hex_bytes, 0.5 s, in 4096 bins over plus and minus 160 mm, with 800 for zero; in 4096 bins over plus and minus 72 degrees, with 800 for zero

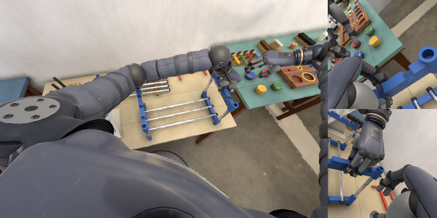R 410 418 396, -33 94 10, -89 -34 29, 36, tips 15 21 124, 24 72 126, 6 72 125, -10 40 66, -21 39 60. L 290 471 347, 0 100 3, -98 1 -19, 12, tips 15 -31 124, 24 -58 125, 7 -58 125, -10 -43 56, -22 -42 51. Base. Head 25 63. Camera 683, 0 89 45, 100 0 0

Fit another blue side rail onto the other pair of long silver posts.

800800800800800800A048008008008008008008008008008008008008008008007F781183680482A7F0FE7800800800800800800800800800800800800800800800800800800800800
